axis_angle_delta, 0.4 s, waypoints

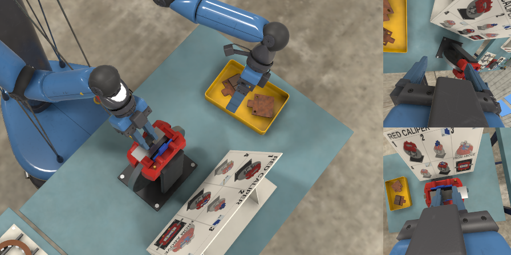R 588 -68 344, 57 0 -82, 0 -100 0, 25. L 685 199 304, -2 -51 -86, 23 -84 49, 94. Base. Camera 950 -411 1716, -20 30 -93, 77 64 4

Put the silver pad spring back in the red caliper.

right position: 0.6 2.3 -0.3; rotation: 0.76 -0.64 0.00 1.0; gripper: 1.2
left position: 0.0 0.0 0.0; rotation: -0.07 0.96 -0.27 0.1
base: 0.0 0.0 0.0
